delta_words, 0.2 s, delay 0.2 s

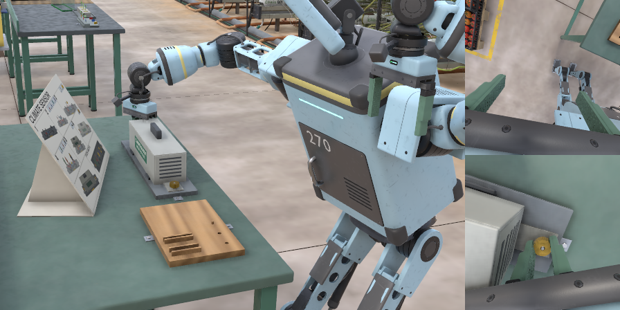R -278 721 1991, 0 100 0, -79 0 62, 23. L 311 352 1109, 0 100 0, -51 0 86, 110. Base. Camera 754, 1 36 93, 100 -4 0

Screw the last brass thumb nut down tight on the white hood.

R right 0 cw 1 open 15 L right 0 B500500500
